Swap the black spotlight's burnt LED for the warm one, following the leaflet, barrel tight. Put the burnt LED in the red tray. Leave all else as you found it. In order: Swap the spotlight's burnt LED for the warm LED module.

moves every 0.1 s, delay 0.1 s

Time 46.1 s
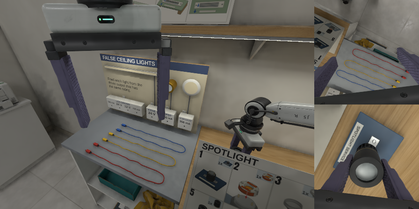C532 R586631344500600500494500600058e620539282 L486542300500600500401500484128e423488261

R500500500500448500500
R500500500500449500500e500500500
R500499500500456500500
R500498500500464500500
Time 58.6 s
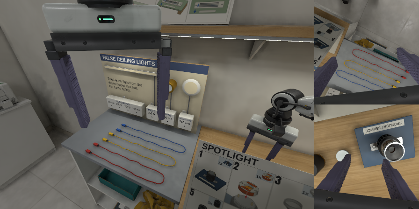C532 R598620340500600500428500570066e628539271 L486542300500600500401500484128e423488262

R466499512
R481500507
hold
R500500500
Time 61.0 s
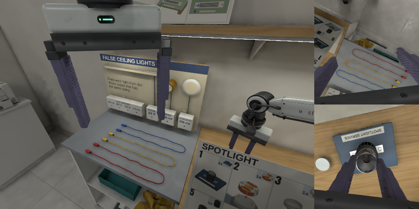C532 R586626344500600500428500570043e621538281 L486542300500600500401500484128e423488261

R500490500
R500488500
R500489500
hold
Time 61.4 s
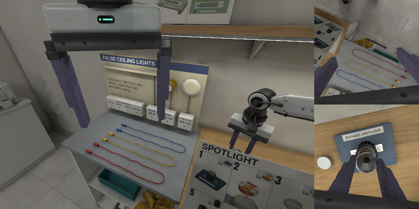C532 R586622344500600500428500570043e621537280 L486542300500600500401500484128e423488261

R500498500
hold
hold
R513500503
R528500506
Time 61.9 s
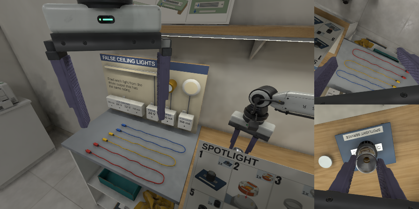C532 R586621344500600500428500570043e621537280 L486542300500600500401500484128e422488261

R539502508
R545504509
R545511509
R542519508e500505500
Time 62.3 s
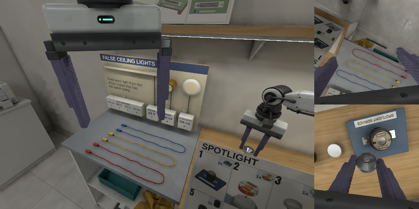C532 R601621348500600500428500570043e623539278 L486542300500600500401500484128e422488261

R540525508e497506504
R538528508
R534530508
R529529507
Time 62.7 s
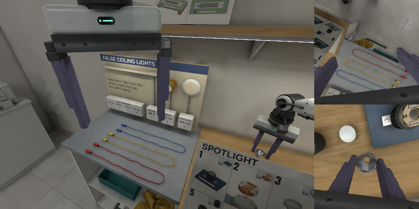C532 R617630351500600499428500570043e622543280 L486542300500600500401500484128e422488261

R517525504
R506520501
R501514501
R500510500
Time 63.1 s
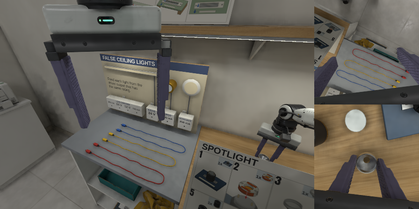C532 R627643353500600500428500570043e618549283 L485542300500600500401500484128e422488261

R500505500
R500502500
hold
hold
R500501500500500500523
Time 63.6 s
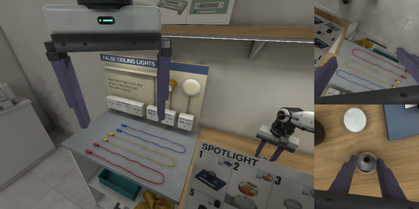C532 R627645353500600500428500570043e618550284 L486542300500600500401500484128e422488261

hold
hold
hold
hold
hold
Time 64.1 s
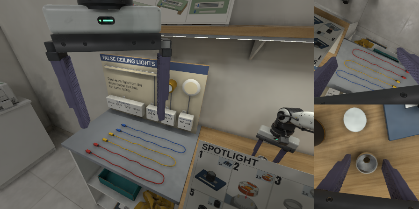C532 R627646353500600500428500570066e618550284 L486542300500600500401500484128e422488261

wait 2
R496486499
R490472498500500500497
R476468495
R461471492
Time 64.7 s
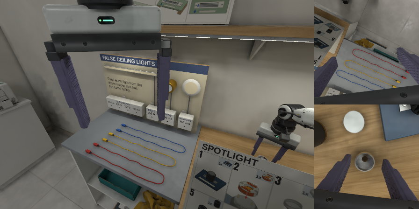C532 R625640353500600500428500570066e620547282 L486542300500600500401500484128e422488261

R454473490
R452476490e502485496
R450484490
R449493489
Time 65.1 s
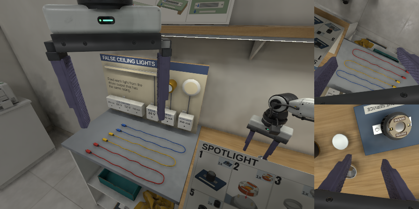C532 R607628349501600501428500570063e623540278 L485542300500600500401500484128e422488261

R455498490
R465500493
R480500496
hold
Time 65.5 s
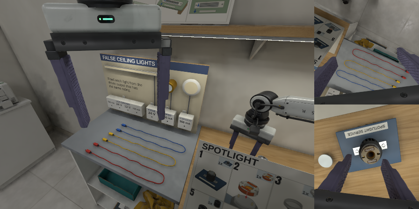C532 R588625345501600500429500570063e621538281 L486542300500600500401500484128e423488261

hold
hold
hold
R500509500500500500495
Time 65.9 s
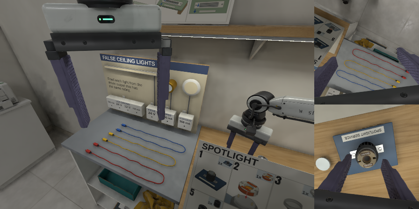C532 R586625344500600500428500570063e621538281 L486542300500600500401500484128e423488261

R500517500
R501514500
R500506501
hold
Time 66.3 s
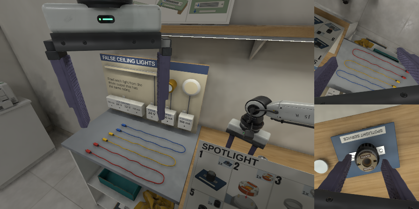C532 R586630344500600500428500570063e620540282 L486542300500600500401500484128e422488261

R500500500
hold
R500500500500500500474
hold
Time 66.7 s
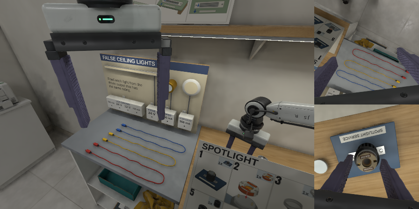C532 R586631345500600500428500570058e620540282 L486542300500600500401500484128e422488261

hold
hold
hold
R500494500
R500489500
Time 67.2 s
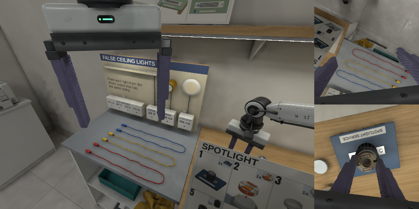C532 R586631344500600500428500570040e620540282 L486542300500600500401500484128e422488261

R500487500
R500488500
R500493500
R500498500
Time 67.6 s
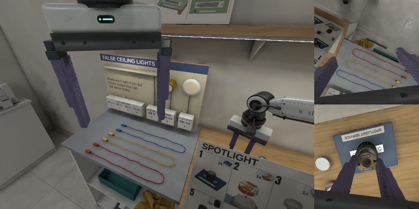C532 R586625345500600500428500570040e621538281 L486542300500600500401500484128e423488261

hold
hold
R513500493500508500500
R526500485500516500500
R537500479500522501500
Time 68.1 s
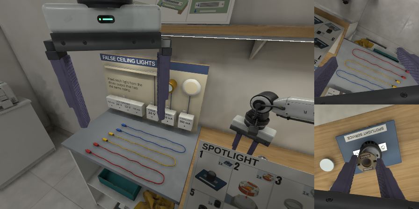C532 R590625342501600500435500576040e622538279 L486542300500600500401500484128e423488261

R543500477500526500500
R545501476500528500500
R546502476500528500500
R546503476499527500500
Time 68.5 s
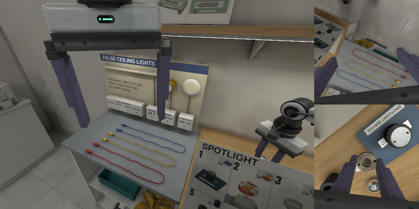C532 R608625332500600501469499595040e631541265 L486542300500600500401500484128e422488261

R546503476499527500500
R546504476500528499500
R545504475500528499500
R545503474500528500500
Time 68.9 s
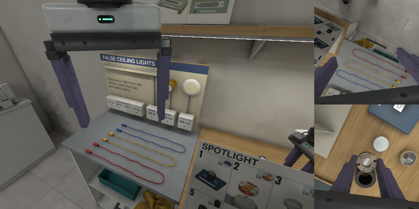C532 R629627322500600500511500599040e637544250 L486542300500600500401500484128e422488261

R544503473500528500500
R543504472499528500500e502508473
R542504470499527499500e501510474
R540503468500527499500
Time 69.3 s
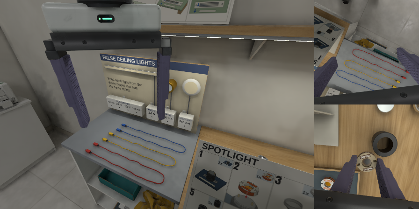C532 R646628311499600500547500588040e639547238 L485542300500600500401500483128e422488261

R539503466500528500500
R538504465499528500500
R537504465499528499500
R536503463500527499500e497507477
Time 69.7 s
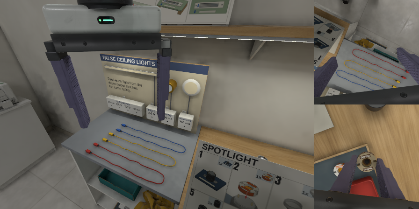C532 R665630295499600500582501557040e639550227 L486542300500600500401500484128e422488261

R536503463500527499500e497508481
R536503463500528500500e497505485
R535503465500527500500e498503490
R530503470500522499500e500502495
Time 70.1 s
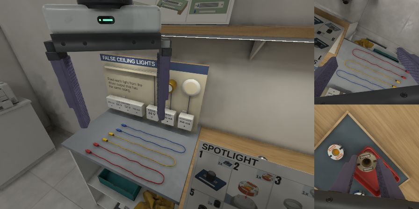C532 R679631280499600500597501523040e638553219 L486542300500600500401500484128e422488261

R523502478499517499500e499501498
R512501488499509499500
R504501497
hold
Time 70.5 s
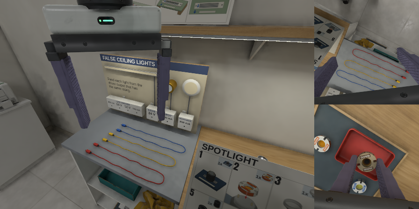C532 R689632270500600500600500497040e637554217 L486543300500600500401500484128e422488261

R500500501500500500500
R499502500
R497512499
R495523498
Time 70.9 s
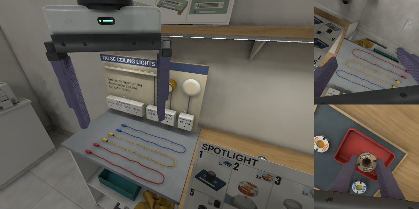C532 R689634270500600500600500497040e637554217 L486543300500600500401500484128e422488261

R496526499
R499523500
R500516501
R500511500
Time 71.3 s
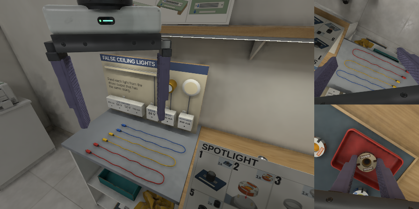C532 R688644270500600500600500497040e637555218 L486543300500600500401500484128e422488261

hold
hold
R501501500
hold
hold
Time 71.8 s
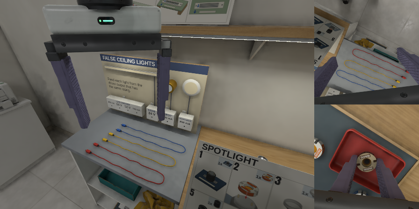C532 R688646270500600500600500497040e638556219 L486543300500600500401500484128e422488261

R500501500500500500516
hold
hold
hold
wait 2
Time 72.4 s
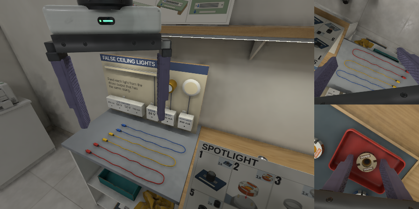C532 R688646270500600500600500497056e637556219 L486543300500600500401500484128e422488261

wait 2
R500487500e499502495
R497475501500504500508e498498489
R484477502500519500500e497496483
R471486503500534500500e495498478
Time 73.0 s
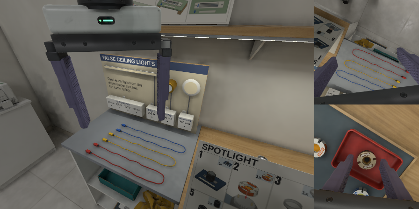C532 R687641270500600500600500494056e637555217 L485542300500600500401500484128e422488261

R463494505500542500500e495500480
R461500506500545500500e495501483
R461502506500546501500e496503488
R462503506500544501500e496504490
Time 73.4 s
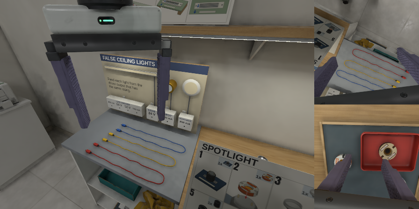C532 R675637272501600500585500447064e635555208 L486542300500600500401500484128e422488261

R471509504500534501500e497505494
R482514503500522501500
R492510501500511501500
R497503501
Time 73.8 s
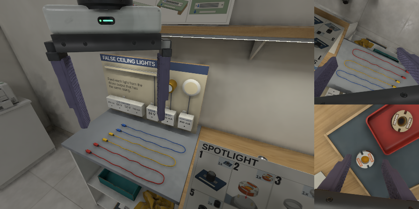C532 R661640274501600500543500410064e634557206 L486542300500600500401500484128e423488261

hold
hold
R501509500500500500493
R501517500
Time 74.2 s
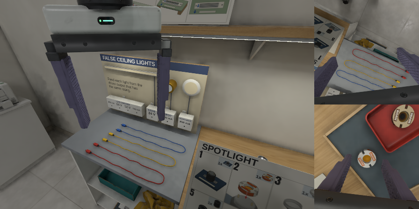C532 R659642274500600500538500407064e634557206 L486543300500600500401500484128e422488261

R500514500
R500506500
hold
hold
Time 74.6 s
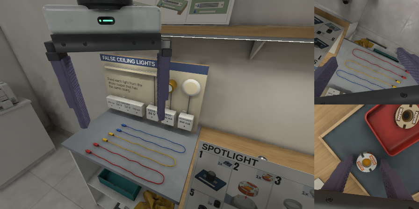C532 R659647274500600500537500407057e634557207 L486542300500600500401500484128e422488261

R500500500500500500475
R500500500
hold
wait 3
R500494500
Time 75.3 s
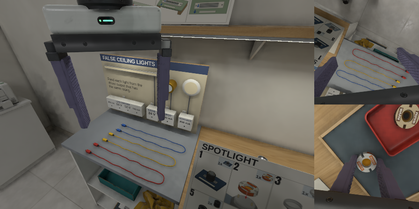C532 R659647274500600500537500407041e634557207 L486542300500600500401500484128e422488261

R500489500e499501497
R500488500
R500489500
R500493500
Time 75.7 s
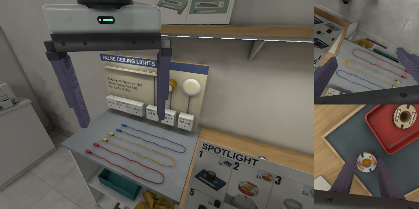C532 R659643274500600500537500407041e634557206 L485542300500600500401500484128e423488261

hold
hold
hold
R499490508500496500500
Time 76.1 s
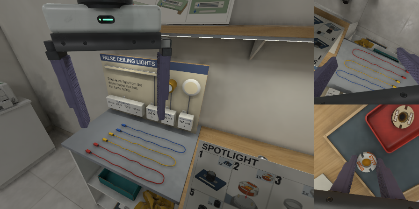C532 R659641274500600500537500407041e634557206 L486542300500600500401500484128e422488261

R498480519500491500500
R494481534500483500500e508496526
R488488546500477500500e510494538
R480492548500475500500e509491541
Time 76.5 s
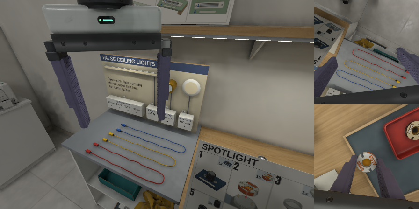C532 R657635285500600500554500416041e636555212 L486542300500600500401500484128e423488261

R471492544500475500500e506491537
R463491539501475500500
R459492534501474500500
R457494532500474500500
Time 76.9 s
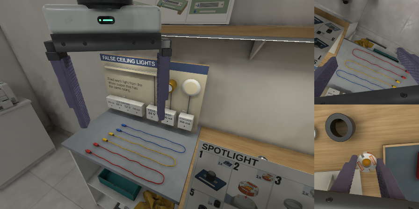C532 R644631304500600500582500443041e639551228 L485542300500600500401500484128e422488261

R455494531500475501500
R455494531500475501500
R455493531501475500500
R456493531501475500500
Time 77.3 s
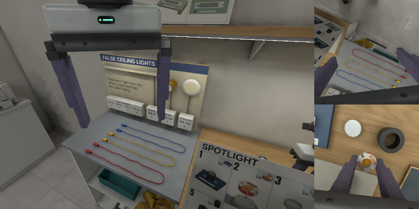C532 R627629316500600500597500474041e638546243 L486542300500600500401500484128e422488261

R455494531500475501500
R455495531500475501500e484487542
R456495531500475500500e481486542
R457496532501474500500e478488541
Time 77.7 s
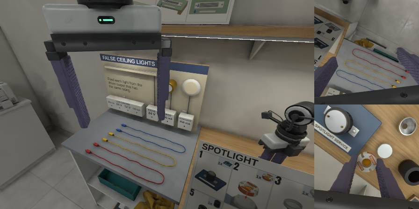C532 R604626331500600500599500517041e633541262 L486542300500600500401500484128e422488261

R458499531501475500500
R465503525500480501500
R475505518500486501500
R488504509501493500500
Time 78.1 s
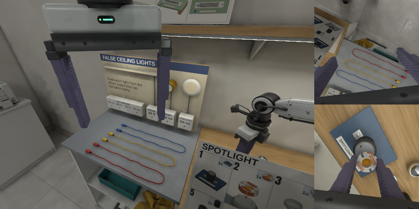C532 R588626343500600499587500549041e622537279 L486542300500600500401500484128e423488261

R496501502
hold
hold
hold
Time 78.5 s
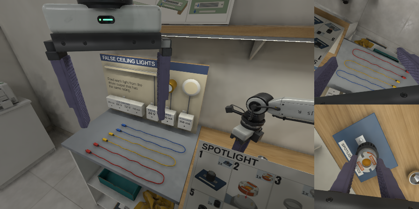C532 R586627344500600500585500552041e620537281 L486542300500600500401500484128e423488261

hold
R501500500
R502500500
hold
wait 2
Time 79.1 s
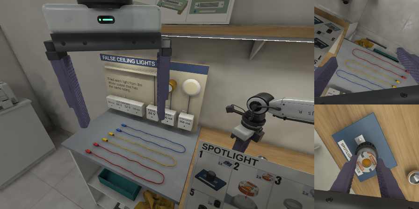C532 R586627344500600500585500552041e620537281 L486542300500600500401500484128e422488261

R500504500
R499509500
R499511500
R500510500
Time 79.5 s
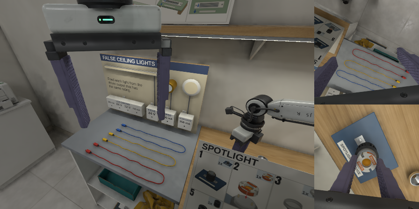C532 R586629344500600500585500552041e620538282 L486542300500600500401500484128e422488261

R500506500
hold
hold
R500501500500500500523
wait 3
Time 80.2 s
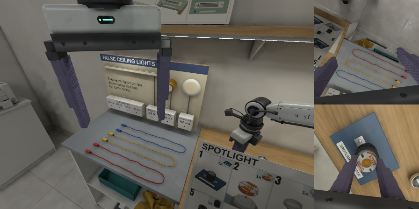C532 R586631344500600500585500552041e620539282 L486542300500600500401500484128e423488261

hold
hold
R500500500
hold
hold
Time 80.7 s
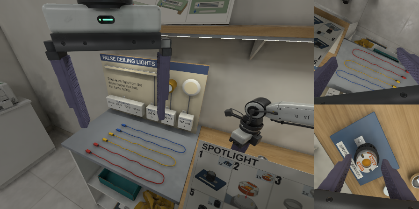C532 R586631344500600500585500552064e620539282 L486542300500600500401500484128e422488261

R506489501
R515479503500500500503
R530484507
R545497509
